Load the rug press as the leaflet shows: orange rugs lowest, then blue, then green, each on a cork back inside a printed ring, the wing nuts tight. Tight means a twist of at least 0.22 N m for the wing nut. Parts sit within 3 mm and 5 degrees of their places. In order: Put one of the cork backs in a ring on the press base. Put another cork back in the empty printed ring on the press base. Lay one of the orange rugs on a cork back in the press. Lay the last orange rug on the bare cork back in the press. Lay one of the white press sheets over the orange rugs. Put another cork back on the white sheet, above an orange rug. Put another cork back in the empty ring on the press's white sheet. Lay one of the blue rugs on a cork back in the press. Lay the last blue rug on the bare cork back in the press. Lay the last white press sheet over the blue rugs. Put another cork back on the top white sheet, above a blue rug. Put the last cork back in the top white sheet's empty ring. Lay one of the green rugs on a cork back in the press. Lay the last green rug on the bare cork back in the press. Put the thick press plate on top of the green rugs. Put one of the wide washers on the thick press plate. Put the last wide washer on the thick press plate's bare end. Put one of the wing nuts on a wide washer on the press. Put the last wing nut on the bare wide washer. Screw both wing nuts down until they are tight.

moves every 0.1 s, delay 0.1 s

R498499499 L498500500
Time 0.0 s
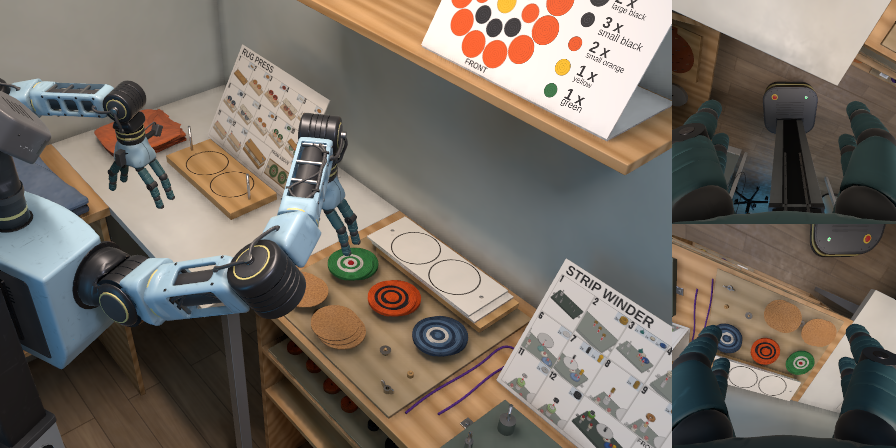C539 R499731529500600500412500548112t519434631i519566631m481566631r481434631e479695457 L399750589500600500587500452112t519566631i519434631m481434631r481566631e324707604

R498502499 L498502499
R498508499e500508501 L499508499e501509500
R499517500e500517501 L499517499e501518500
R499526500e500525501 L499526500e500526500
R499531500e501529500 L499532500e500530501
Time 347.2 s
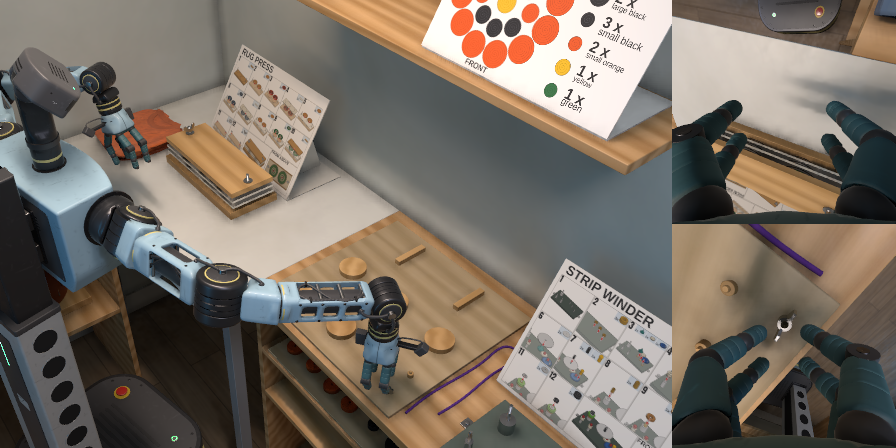C539 R529807505500600500470500405030t518477631i519523631m481523631r481477631e454739494 L374778660525595482429531564077t519547631i519453631m481453631r481548631e286740682

R499514500
R499509500
hold
hold
hold
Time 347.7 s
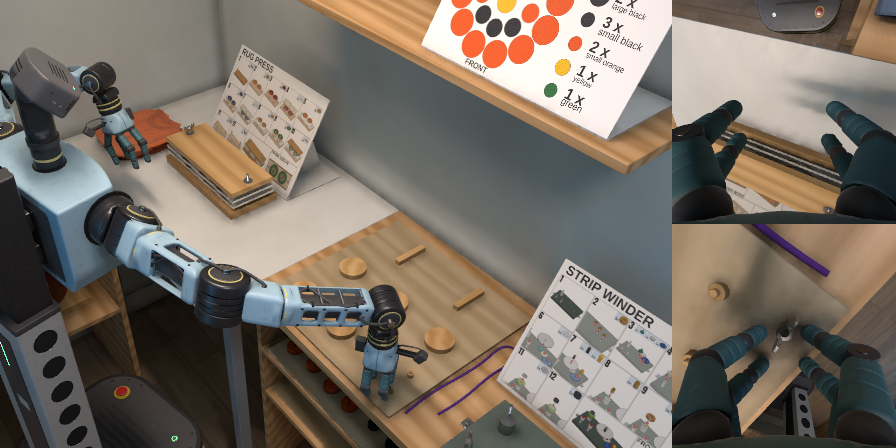C539 R529811505500600500470500405030t518477631i519523631m481523631r481477631e455739495 L374778660525595482429531564077t519547631i519453631m481453631r481547631e286740682

Rt500505500i500494500m500495500r500506500
Rt500510500
Rt500507500m500495500
Rt500505500i500494500m500495500r500506500
Rt500503500i500494500m500495500r500505500
Rt500501500i500497499m500499500r500502499
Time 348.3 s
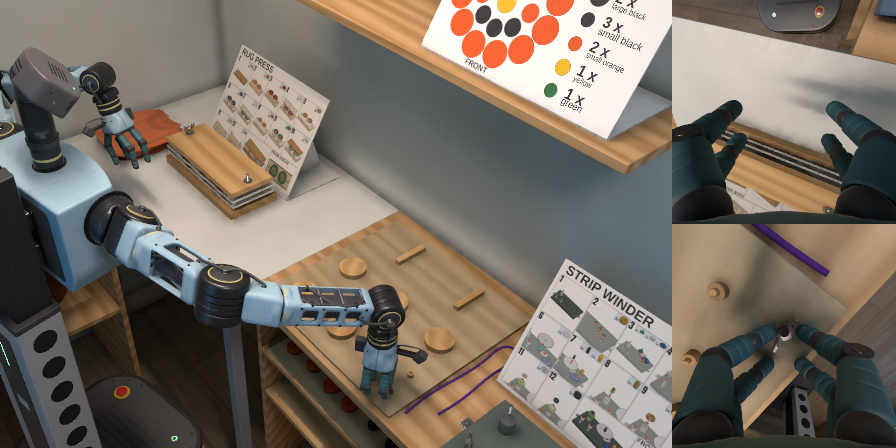C539 R529811504500600500470500405017t518485631i519518632m481517631r481483631e455739495 L374778660525595482429531564077t519547631i519453631m481453631r481548631e286740682

Rt500504499i500492497m500494498r500507498
Rt500505499i500491497m500493498r500507498
Rr500506498
hold
Ri500494498m500499499
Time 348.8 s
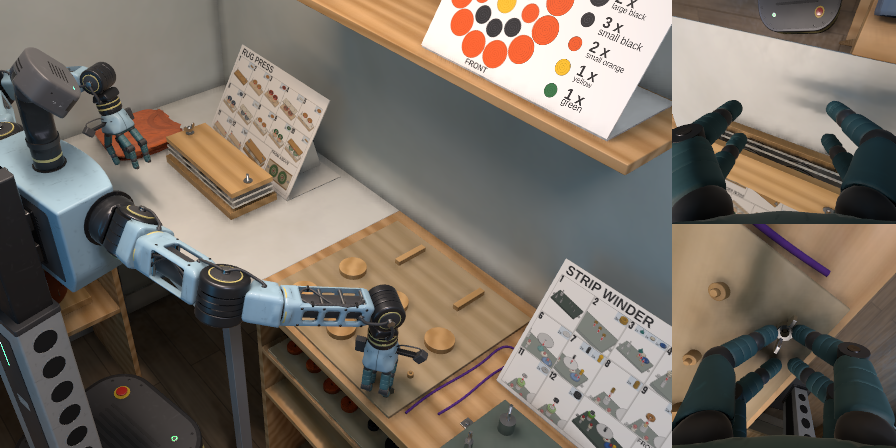C539 R529811505500600500470500405011t518487631i519514631m481510630r481491630e455739495 L374778660525595482429531564077t519547631i519453631m481453631r481547631e286740682

R499496499t500503498i500495498m500501500r500499500
R499492500t500502499i500497499m500503501r500498501
R499487500r500497501
R498483500t500503499i500495498m500501500r500499500
R498480500t500504499i500494498m500498500r500501500
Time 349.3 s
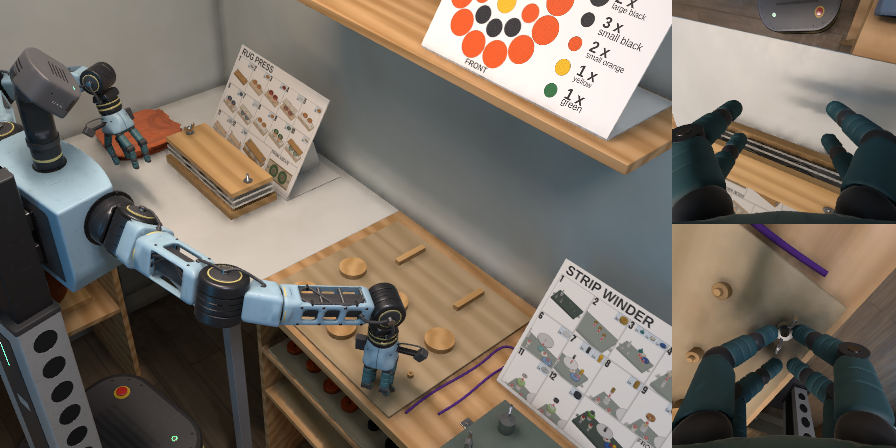C539 R529809505500600500470500405012t518487631i519515631m481511630r481490630e454739494 L374778660525595482429531564077t519547631i519453631m481453631r481547631e286740682

R498480499i500493498m500497499r500503499
R499485500t500505498
Rm500499499
Rt500504499i500494498m500501500r500499500
Rt500503499i500495498
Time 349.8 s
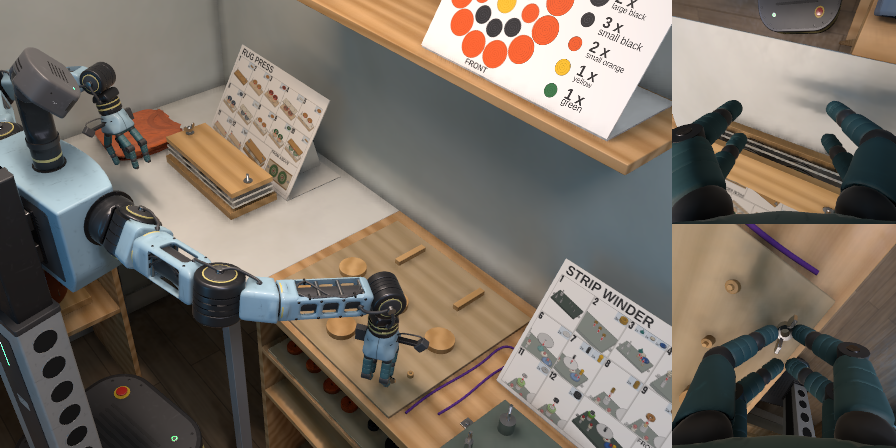C539 R529803504500600500470500405011t518488631i519515631m481509629r481492629e454738494 L374778660525595482429531564077t519547631i519453631m481453631r481548631e286740682

hold
R499497500t500503499 L499500502t500494500i500505500m500506500r500495500
R499486500 L504501511501501501500t500488500i500512500m500512500r500489500
R498472501i500494498 L510502524503503502500t500488500r500489500
R495456506r500501500 L518504539505505503500t500488500i500512500m500512500r500489500
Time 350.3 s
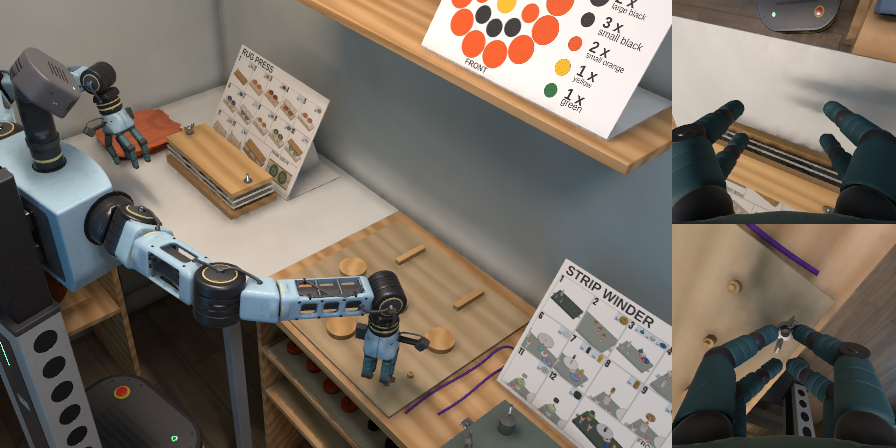C539 R529800504500600500470500405011t518488631i519515631m481510629r481491629e453737494 L375778662525595482429530564064t519539631i519460631m481460631r481542631e288741683

R491447514i500493498 L523505551507506503500t500488500i500512500m500512500r500488500
R484454527500496500500 L527506557508507504500t500488500i500512500m500512500r500488500
R477468540500491500500 L528506560508507504500t500488500i500512500m500512500r500488500
R471484550500488500500 L528505560508507504500i500512500m500512500r500487500
R467493556500487500500i500495498r500499500 L528505560509507504500t500494500i500506500m500506500r500492500
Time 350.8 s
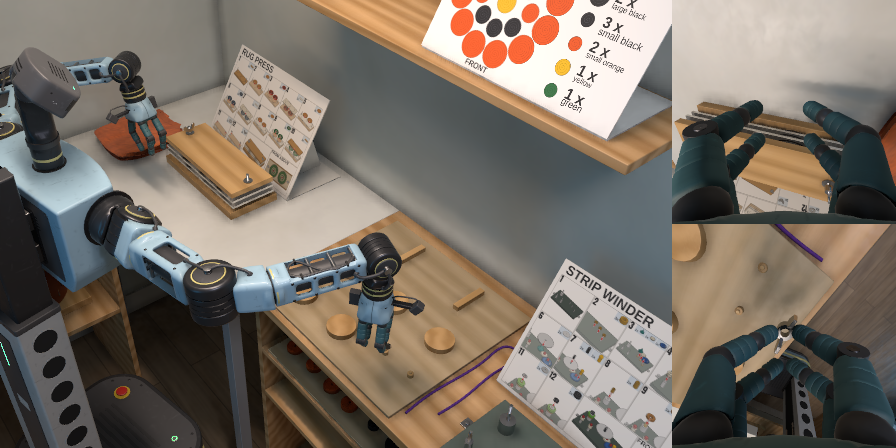C539 R525784513501600500474500403011t518487631i519515631m481510629r481492629e451735492 L385780682518598488434521572033t519523631i519474631m481474631r481527631e300741687

R465498559500487501500 L528505560509507504500t500496500i500506500m500506500r500494500e541494504
R465499561501487501500i500496499m500501501r500498501 L528506560510507504500t500497499i500504499m500504499r500496499
R465500561501487501500 L528505561510507504500t500494498i500510497m500510497r500491497
R465499561501487501500i500495498r500500501 L527505559509507504500t500499500i500501500m500501500r500498500
R465499561501487501500i500495498 L523504550508506503500
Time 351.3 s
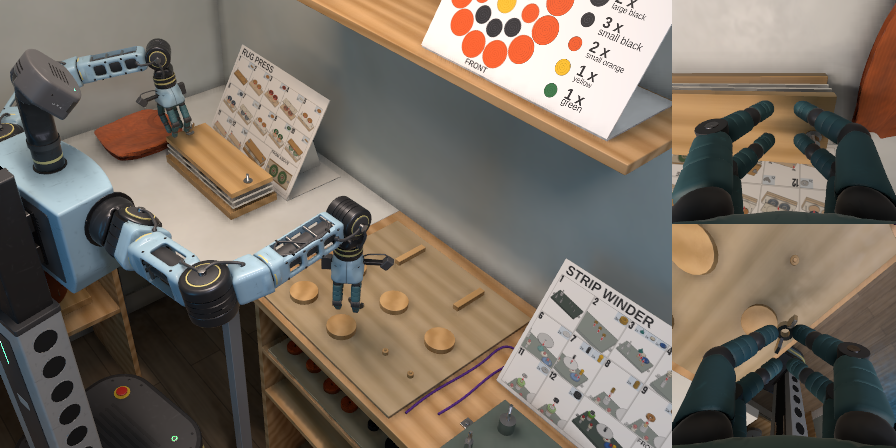C539 R510782540501600499495499400012t518488631i519515631m481511630r481490630e451735492 L399783711510599498443508582012t519515630i519486630m481486630r481515630e323739688

R465499561501488501500t500502499r500500499 L517503539507504502500
R465500561501488501500i500496499m500501500r500499500 L510501524
R464500561501488501500i500497499m500502500r500498500 L504500511504501500500t500501500
R464499561501487501500i500496499m500501500r500499500e527520535
R465499561500487501500t500504499i500494498m500498499r500502499e528520541
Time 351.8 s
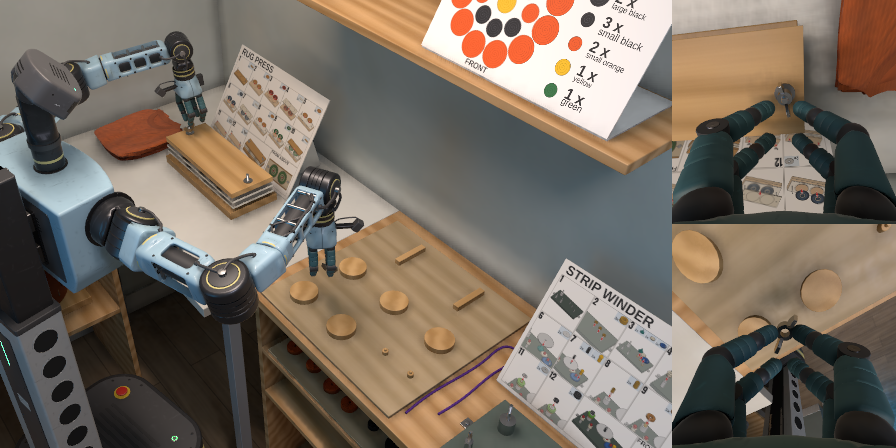C539 R495782567501600499513499401012t518487631i519515631m481512630r481490630e461743502 L405784723507600504447501585016t519516631i519484631m481484631r481516631e333738686

R465499561500487500500i500493498m500497499r500503499e526519546
R466499561500487500500m500497499
R465499560501488500500 L498500500
R466499560501488501500
R465499560501488500500i500495498m500501500r500499500e513506558
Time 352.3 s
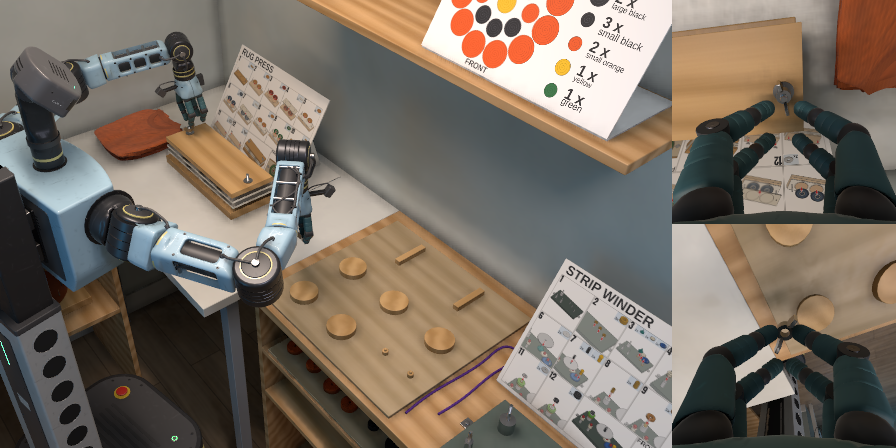C539 R481782593501600499532499405011t518488631i519515631m481509629r481492629e471751524 L405784724507600505447500585017t519517631i519484631m481484631r481516631e333738686

R465499560501487500500t500503499i500496499r500498501e509494558
R466499560501487500500t500502499m500502501e506484555
R466499560501487500500i500496499m500502501r500498501e501486559
R466499559501488500500e497486558
R466498559501488500500e492487559
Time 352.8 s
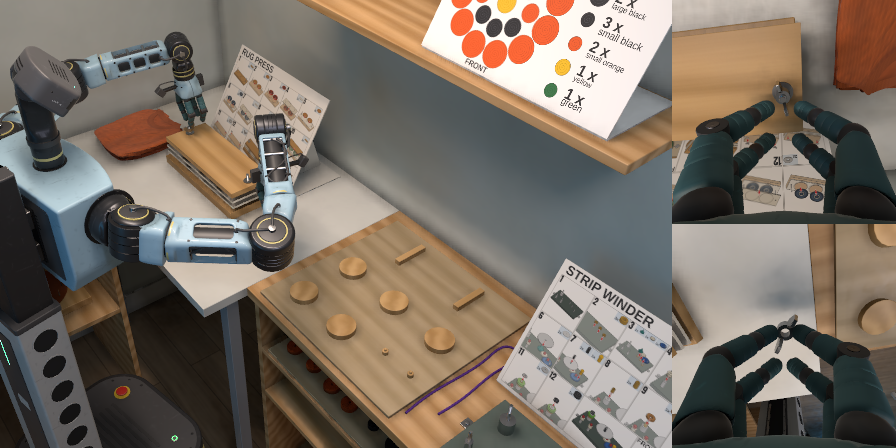C539 R466782620500600499550499413012t518487631i519515631m481511630r481490630e473747550 L405784724507600505447500585017t519517631i519484631m481484631r481516631e333738686

R466499559501488500500t500503499i500495498m500500499e487489558
R467499560501488500500i500494498m500499499r500501499
R467499560501487500500t500504499m500498499
R468499558502488500500i500493498r500502499
R472500549502489500500m500498500r500502500
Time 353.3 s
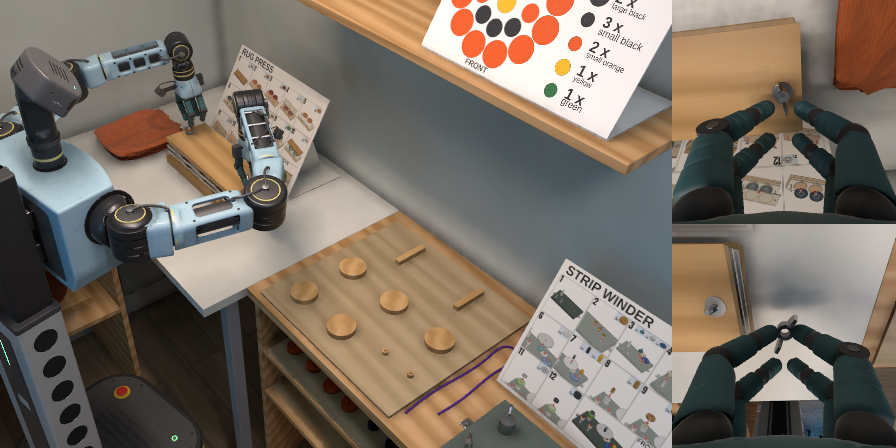C539 R452781646500600498565498424011t518488631i519515631m481510629r481491629e464743576 L405784724507600505447500585017t519517631i519484631m481484631r481516631e333738686

R478500538502492500500
R487500522
Rt500503499i500495498m500501500r500499500
Ri500496499m500503501r500497501
Rt500502499i500497499
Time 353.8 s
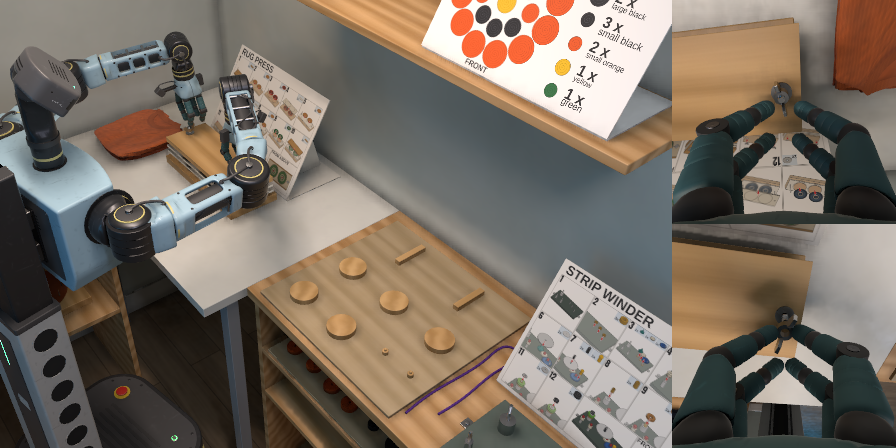C539 R445781659500600499572499430011t518487631i519515631m481509629r481492629e458742585 L405784724507600504447500585017t519517631i519484631m481484631r481516631e333738686

Rm500503501r500497501
Ri500497499
hold
Rt500503499i500495498m500499499r500501499 L500499498
R501499498t500504499i500494498m500498499r500502499 L500498497
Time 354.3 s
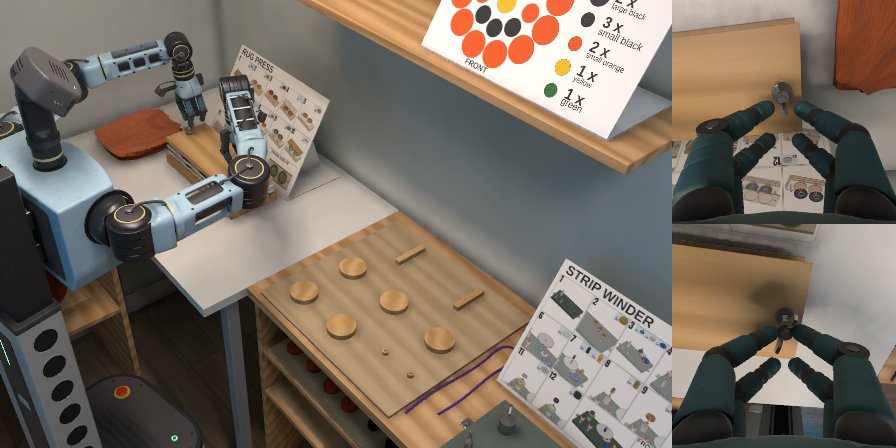C539 R445781659500600500571500430012t518487631i519515632m481512630r481489630e458742585 L405784724507600504447500585017t519517631i519484631m481484631r481516631e333738686

Ri500493498m500497499r500503499
Ri500493497m500497499r500503499
R500500498
Ri500494498m500499500r500501500
Rt500503499i500495499m500501501r500499501
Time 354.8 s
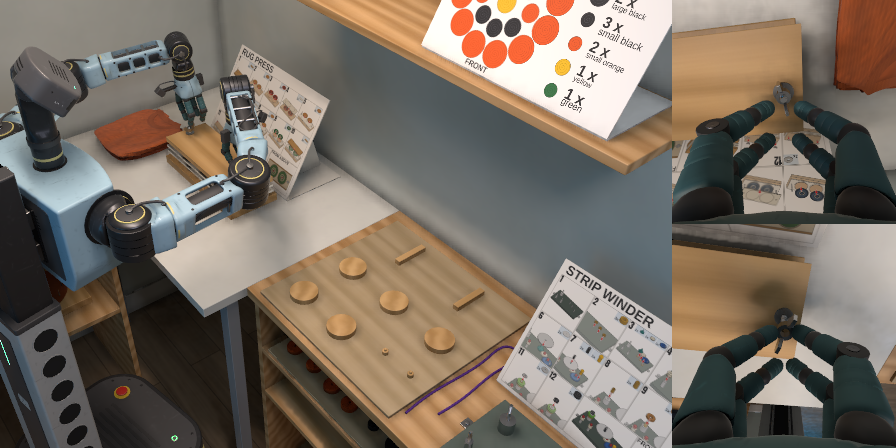C539 R445781659500600500571500430011t518488631i519515631m481509629r481492629e458742585 L405784724507600504447500585017t519517631i519484631m481484631r481516631e332738686

R499503498i500496499m500502501r500498501
R498511498t500502499i500496499m500503501r500497501
R498513498i500497499m500503501
R499510498501499500500t500501500r500497501
R499505498
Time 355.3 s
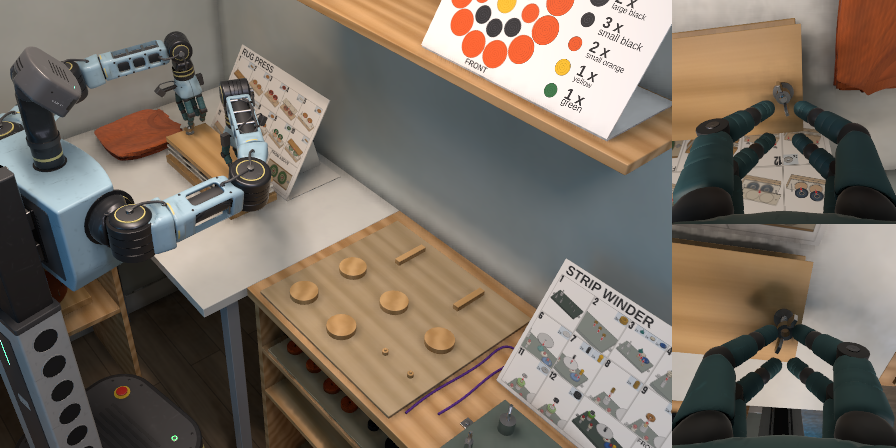C539 R445785659500600500571500430012t518487631i519515631m481512630r481490630e459744584 L405784724507600504447500585017t519517631i519484631m481484631r481516631e332738686

R499504499t500503499i500495498m500499500r500501500
R500505499500500500500i500496499r500501500
R500506499t500503499m500500499
R500508499t500502499i500497499m500501500r500499500
R500510499i500497499
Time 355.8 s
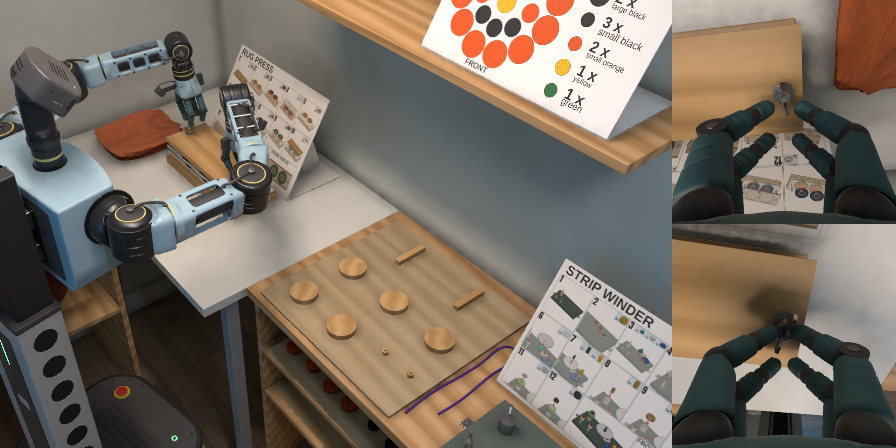C539 R445787659500600500572500431012t518487631i519515632m481511630r481489630e459746584 L405784724507600504447500585017t519517631i519484631m481484631r481516631e332738686

R500510498t500501500i500499500r500499500
Rt500500501i500499500m500499500r500501500
Rt500498500i500502500m500502500r500499500
R500500499t500496500i500504500m500504500r500496500
Rt500489499i500511499m500511500r500488500
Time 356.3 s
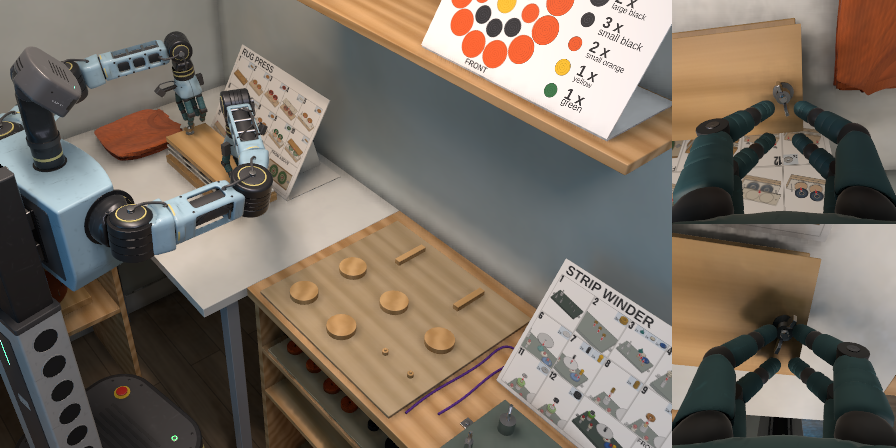C539 R445790659500600500572500431014t518486631i519516632m481512630r481489630e459747584 L405784724507600504447500585017t519517631i519484631m481484631r481516631e332738686

Rt500489500i500509500m500511501r500488501
Rt500492500
Rt500497500i500502500m500505501
Rr500497500
hold
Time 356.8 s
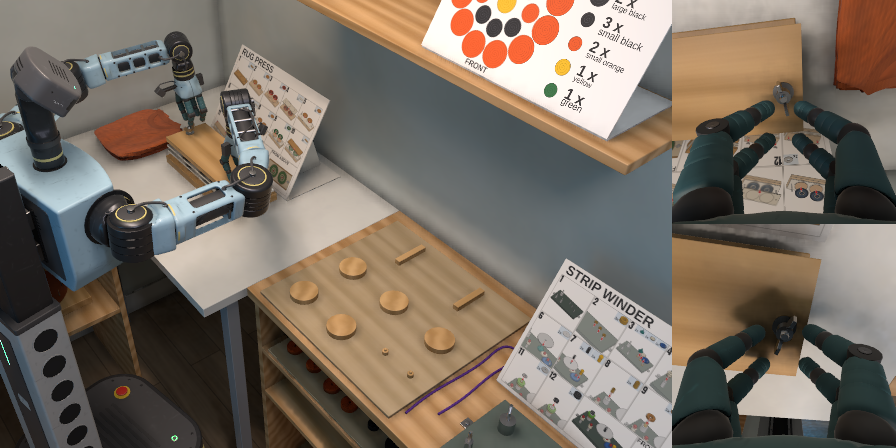C539 R445790659500600500572500430034t518475631i519525632m481524631r481476631e459747584 L405784724507600504447500585017t519517631i519484631m481484631r481516631e333738686

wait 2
R500491499497500503500
R501483498494497506500t500505500i500494500m500495500r500505500
R503480497494479505500e492487511
R505484495496458502500t500505500i500494500m500495500r500505500e495487507
R507490495498442500500t500505500i500495500m500495500r500505500e497489504 Le502499499
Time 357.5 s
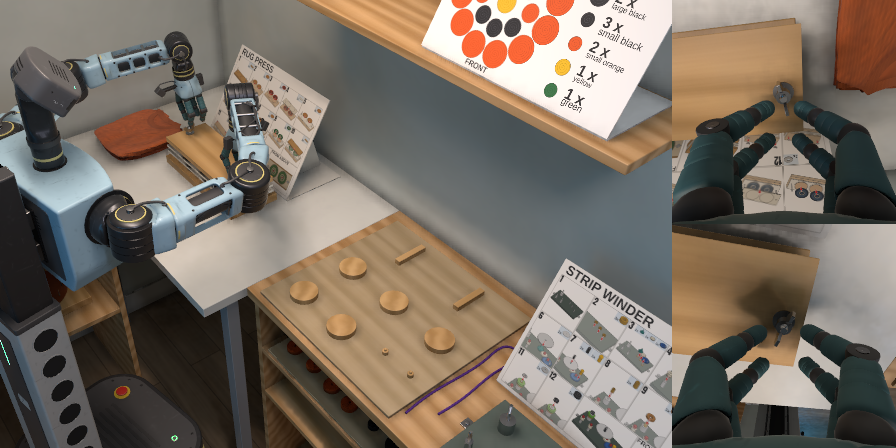C539 R446786658496600494580500440026t518479631i519521631m481521631r481479631e457743586 L405784724507600504447500585017t519517631i519484631m481484631r481516631e332738686

R508495496499436500500t500503499i500495498m500495499r500504499e498493501
R509498498500435500500t500509497i500485495m500486495r500514496
R510499500500435500500t500503499i500495498m500495498r500504499
R509500501500435500500t500507498i500490496m500490496r500510496
R508500503500435500500t500497502i500507503m500506503r500495502
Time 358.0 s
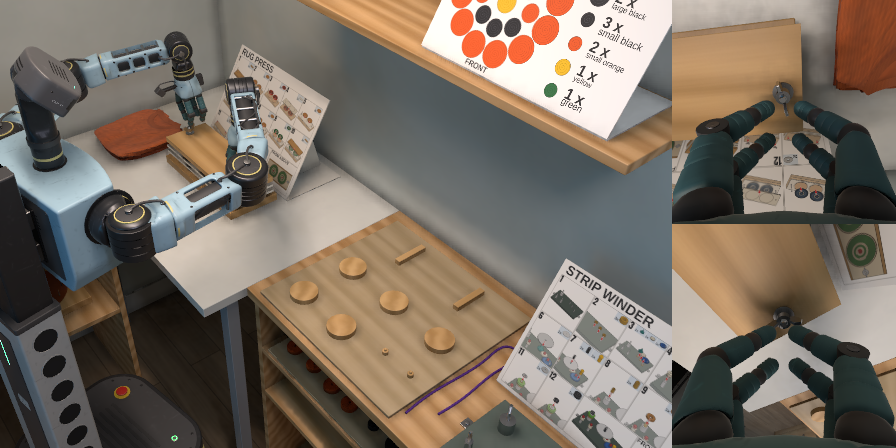C539 R450784658503600492595500531008t518486629i519510629m481511629r481488629e457741586 L405784724507600504447500585017t519517631i519484631m481484631r481516631e332737686

R507499505500435500500i500507503m500506503e499495501
R506499506500435500500
R504499507500435499500i500504501m500504501
R503499507500439499500
R501500505500457499500
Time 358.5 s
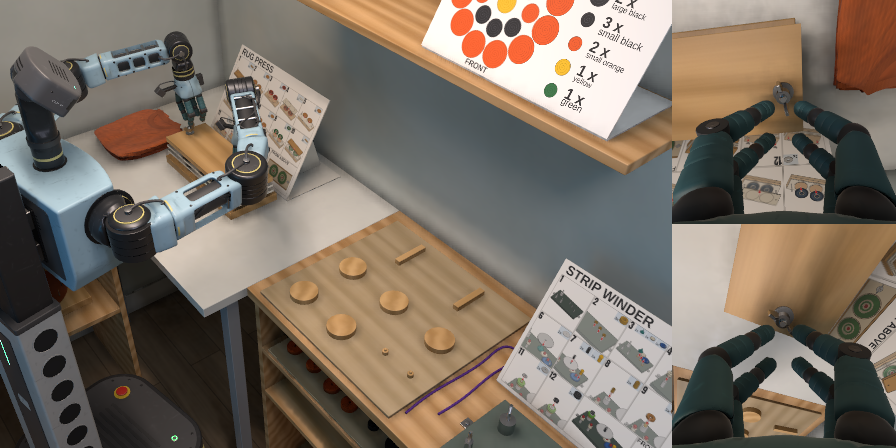C539 R453784661508600498528500596016t518484631i519516631m481516631r481484631e457740586 L405784724507600504447500585017t519517631i519484631m481484631r481516631e332737686

R500500502500477500500
hold
hold
hold
R500504498500501500500 L499505498
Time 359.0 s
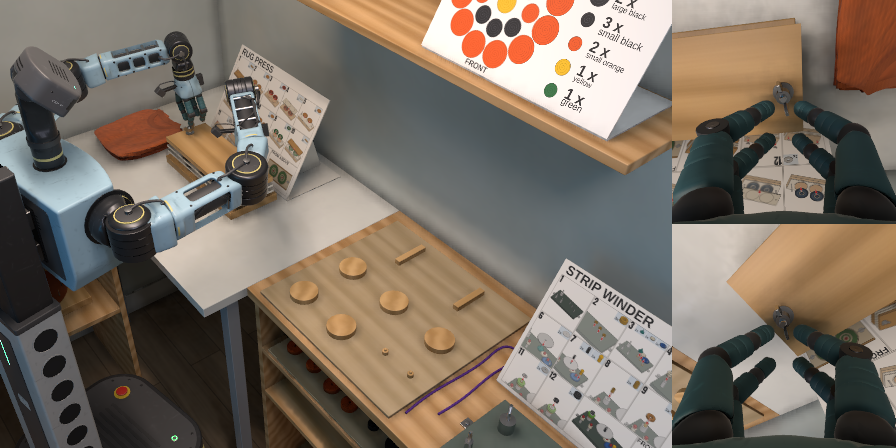C539 R453784662509600500499500600017t518484631i519517631m481517631r481484631e457740586 L405784724507600504447500585017t519517631i519484631m481484631r481516631e332737686

R500509497499502500500 L500510498
R499513497 L500514498
R499514497500504500500 L500514498500504500500
R499510495500522500500e500504501 L501510495500523500500
R499505492500544500500e499502501 L501505492500546500500e503507500
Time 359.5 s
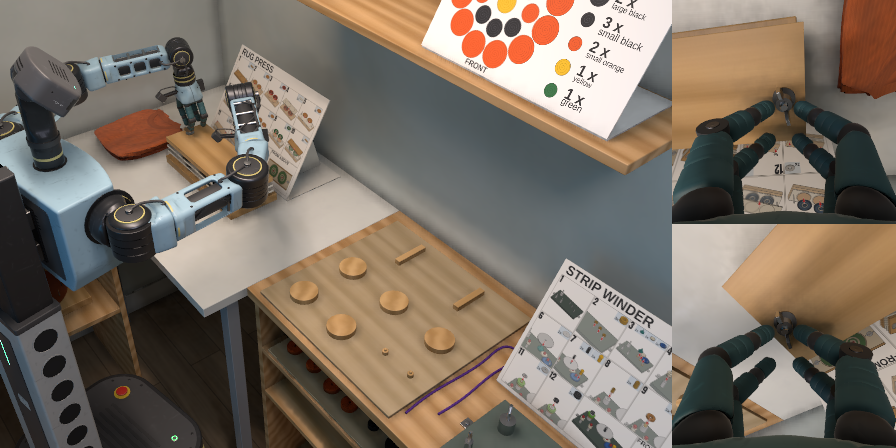C539 R453789661509600499507500600017t518484631i519517631m481517631r481484631e458743586 L405789723508600504453500588017t519517631i519484631m481484631r481516631e332740687

R497500490500560500500e499502502 L501500489500562500500
R495499490500565500500e499503502 L500500488500568500500
R493499491500567500500e498504503 L498499488500570500500
R492500493500567500500e498504503 L496499489500570500500
R491500494500567499500e499502501 L494499491500570500500
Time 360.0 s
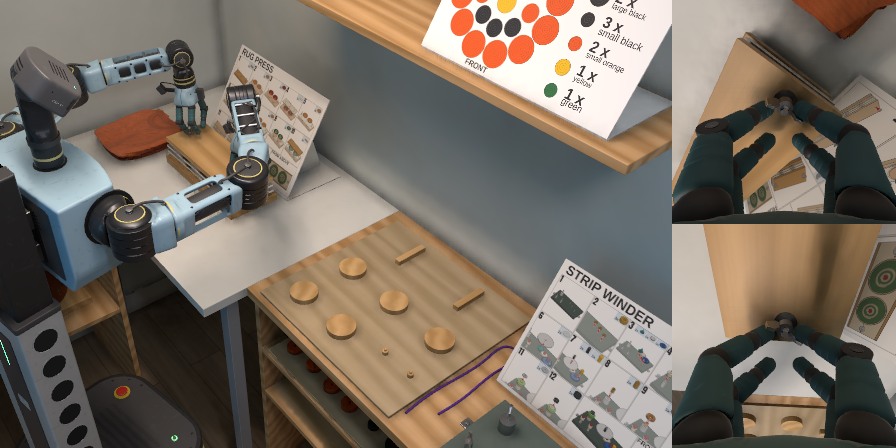C539 R450789658504600492585501552018t518483631i519517631m481517631r481484631e457744586 L405789719507600496548500588018t519517631i519483631m481484631r481516631e332741687

R490500496500567499500 L492499492500570500500
R490499498500567499500i500499500 L491499493500570500500
R490500499500567500500 L490499495500571500500
R491500501500567500500 L489499497500571500500i500501499
R491500502500563500500 L489499499500570500500
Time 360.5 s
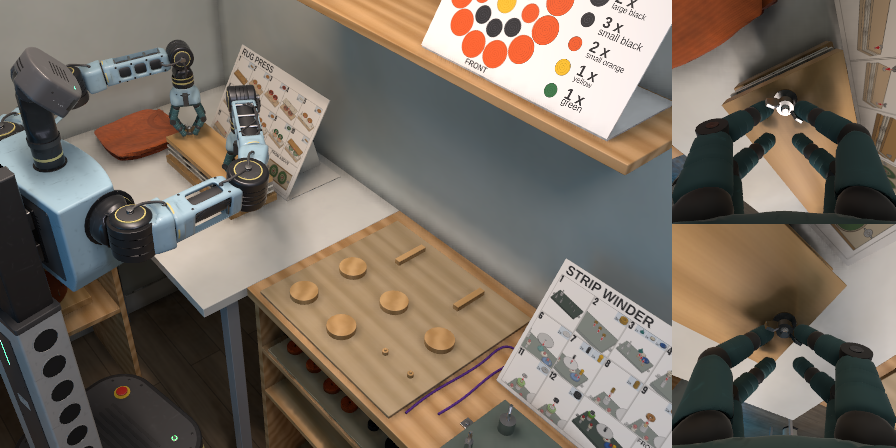C539 R446789658496600492590500456017t518483631i519517631m481517631r481484631e457746586 L401789717500600492600500501018t519517631i519483631m481484631r481516631e333741687

R494500502500545500500 L489499501500570500500t500499500
Re499499502 L490499503500570500500
L492499505500571500500
R499499498 L493499506500570500500
L495499507500570500500i500501500
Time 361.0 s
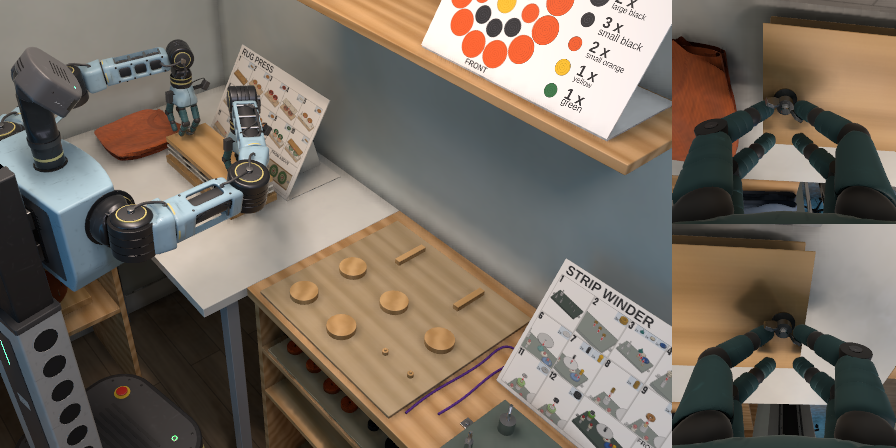C539 R445789659493600494566500425017t518483631i519516631m481517631r481484631e457746586 L397789719493600496551500414017t519517631i519483631m481484631r481516631e332741687

L497500508500570500500
L499500509500571500500
R500498498500496500500 L500498508500563500500
R502494496500476500500 L499494502500522500500t499500500i500502500
R505489495500452500500 L498489495500475500500
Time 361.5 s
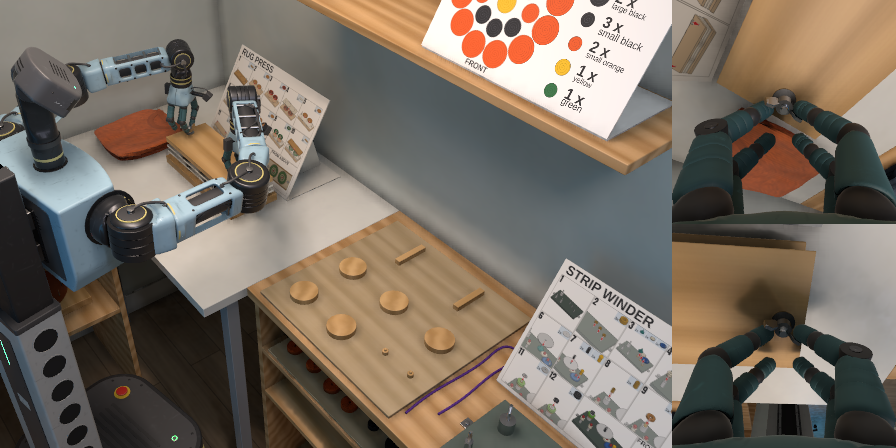C539 R445789658494600493572500430017t518483631i519517631m481517631r481484631e457746586 L397789723492600503464500407017t519517631i519483631m481484631r481516631e332740687

R508487495501434500500 L498486490500441500500
R510487496500427500500e498489501 L500487488500429500500i500501500
R511489498500426500500e499490500 L503489488500426500500i500499500
R511491500500425500500e499490501 L505491489500426500500t501500500
R510494502500425501500e499492502 L507494490500425501500
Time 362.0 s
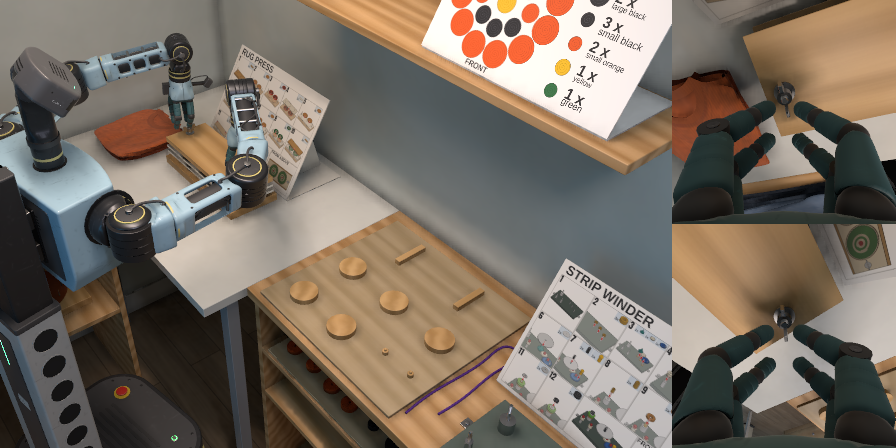C539 R449784657502600492596500527017t518483631i519516631m481517631r481484631e457742587 L397784719494600495557500418016t518517631i519484631m481484631r481516631e333739686

R509497504500425500500 L508497492500425501500
R507499507500426500500 L510499494500425500500
R505500508500425500500 L510500496500425500500
R503500509500425500500 L510499499500425500500
R501499510500425500500e499499500 L510499501500426500500
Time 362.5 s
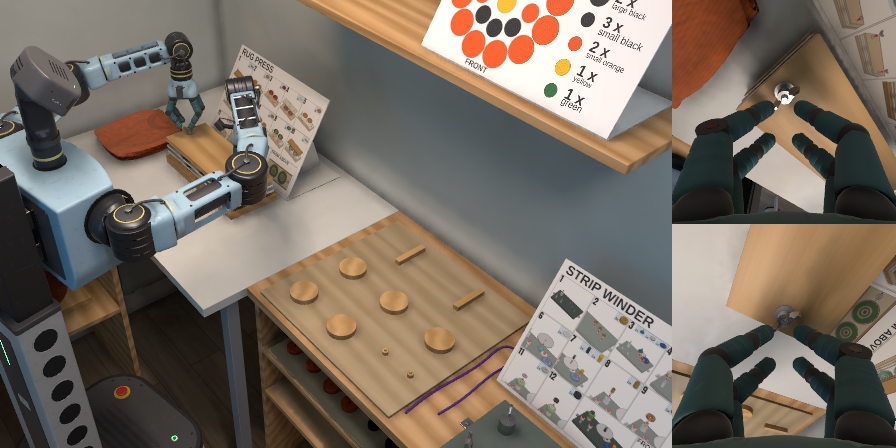C539 R452783660508600497528500596017t518483631i519516631m481517631r481484631e457740586 L401784717500600491600500505017t519517631i519483631m481484631r481516631e333739686

R498500509500426500500e499497501 L509500504500426500500e501498499
R496501509500426500500e499498501 L508501505500426500500
R493504507500425501500e500501500 L506504507501425500500
R492508506500425501500 L504508508501425500500
R490512504500425501500 L501512509500425500500
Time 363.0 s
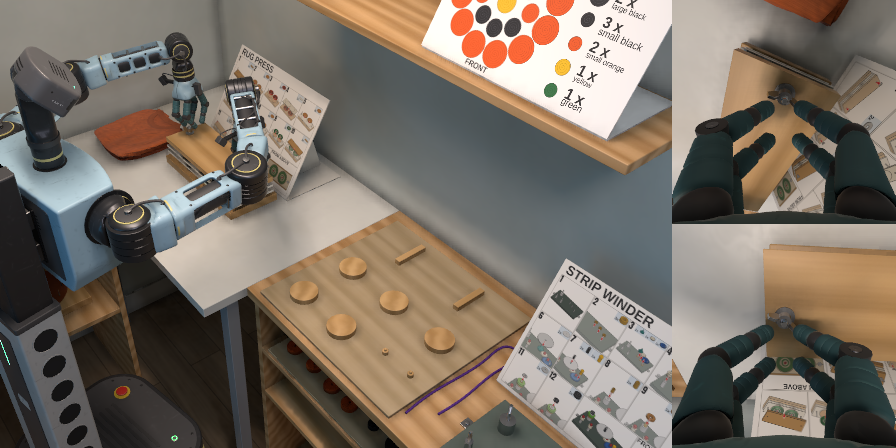C539 R451785665504600506419500558017t518483631i519516631m481517631r481484631e457740586 L405785720508600498528500596017t519517631i519483631m481484631r481516631e333739686

R490514502501433500500 L499514509500433500500
R496512500501475500500 L499511503500475500500
R503507498501523500500 L500507495500523500500
R508503495500558500500e500500502 L499502489500558500500
R509500493500571499500e498496501 L498500488500571500500
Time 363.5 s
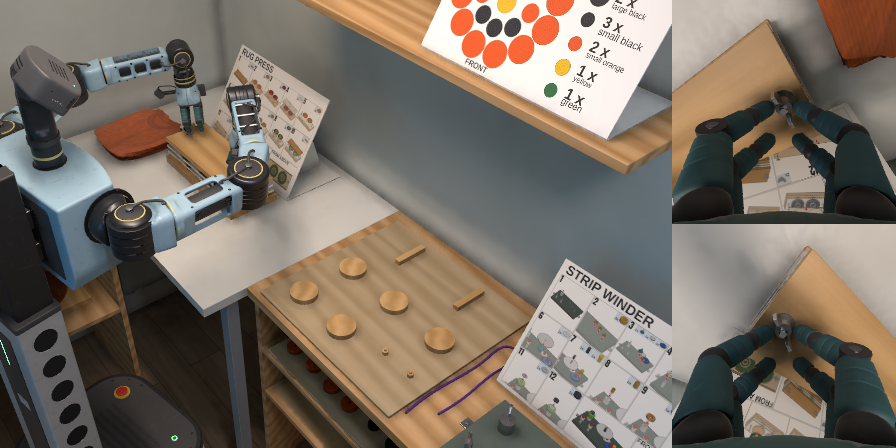C539 R450789666503600507408500540017t518483631i519516631m481517631r481484631e458744586 L405789721508600499508500600017t519517631i519483631m481484631r481516631e332740687

R508499491500574499500 L495499489500574499500
R506499490500575499500 L494499490500575499500
R504499489500575500500 L491499492500575500500
R501499488500575500500e499502503 L490499493500575500500t499500500
R499499488500575500500e499501502 L489500496500575500500i500501500
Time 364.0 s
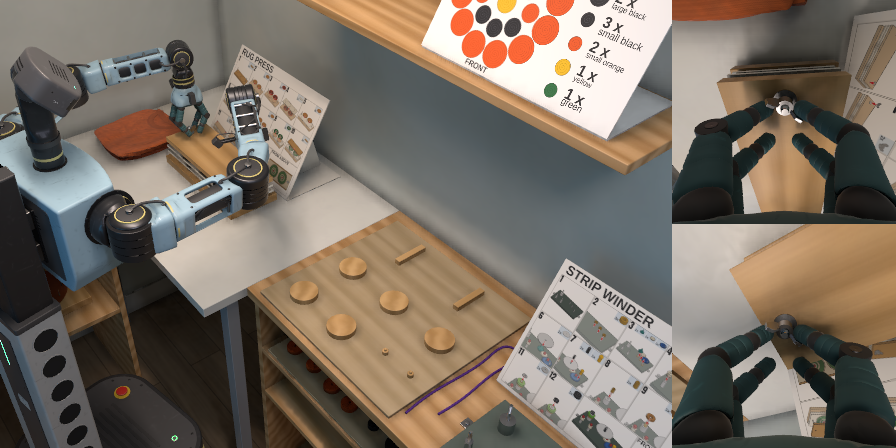C539 R453789662508600500496500600018t518483631i519517631m481517631r481484631e457743586 L403789717503600492593500537018t519517631i519483631m481484631r481516631e332741687

R497500488500575500500e499501502 L488500498500575500500
R495500489500575499500e498502503 L489499500500575500500
R493500490500575499500e498504503 L489499502500575500500i500501500
R491499492500575500500e498505503 L491499504500575500500
R490499494500575500500t501501499e498504503 L492499506500575500500
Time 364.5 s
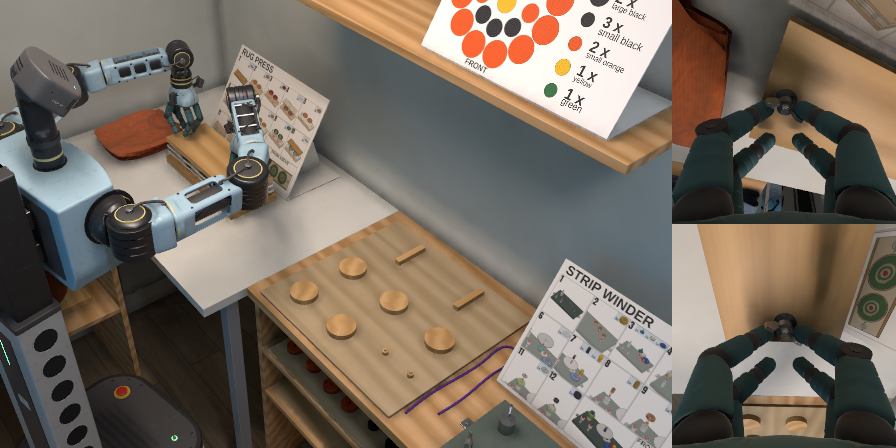C539 R450789658504600492588500547018t518483631i519517631m481517631r481484631e457744586 L398790718495600494573500432018t518517631i519483631m481484631r481516631e332741687

R489500496500575500500 L494499508500575500500
R489500498500575499500 L496499508500575500500
R489499501500575500500 L499499509500574500500
R490499503500571500500 L500499509500570500500t500499499
R493499502500550500500e499502501 L501499506500550500500
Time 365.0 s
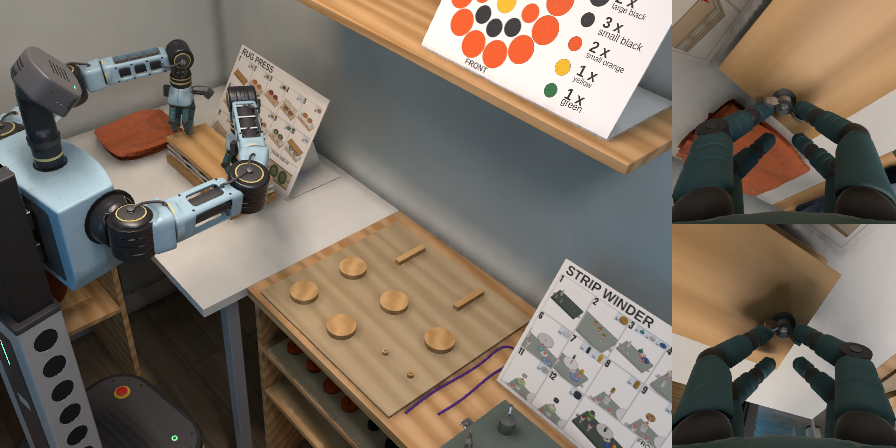C539 R446789658496600492587500450018t519483631i519517631m481517631r481484631e457746586 L397790722492600501482500402018t518517631i519483631m481484631r481516631e332740687

Rt500502500 L500499502501526500500i500502499
R498499499500508500500t499502500
R499499499 Lt500499500
hold
R500499498500496500500 L499498498500496500500
